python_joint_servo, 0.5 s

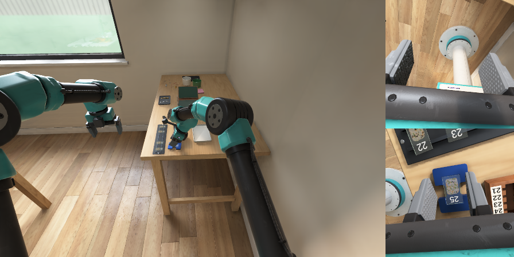R joints -12 59 72 11 41 107, 761 -34 42, 12 48 -87, 97 -25 0, 43. L joints -10 33 88 -22 64 20, 662 248 241, 0 0 -100, 0 -100 0, 94. Camera 54 -16 693, 77 -15 -62, -19 -98 0
right.servo_j([-0.214, 1.025, 1.259, 0.196, 0.711, 1.871])
right.gripper.move(0.043)
left.servo_j([-0.174, 0.572, 1.537, -0.383, 1.125, 0.357])
left.gripper.move(0.094)

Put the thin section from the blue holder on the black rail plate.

right.servo_j([-0.207, 1.049, 1.255, 0.202, 0.691, 1.856])
